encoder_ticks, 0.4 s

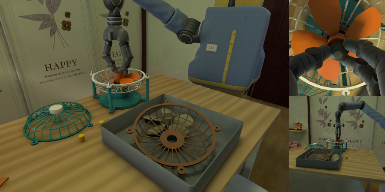R joints 138 41 -129 108 -75 31 47, 720 -300 160, 0 0 -100, -20 98 0, 17, tips 0 -21 175, 15 19 177, -15 18 177. Torso joints 459. Base. Camera 1295 236 384, -75 -51 -43, -56 83 -1
3618,2510,581,3276,1192,2402,2588,17,0,-21,175,15,19,177,-15,18,177,459,0,0,2048

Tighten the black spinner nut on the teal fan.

3612,2511,588,3277,1184,2397,2788,3,0,8,160,15,-4,167,-15,-4,167,459,0,0,2048
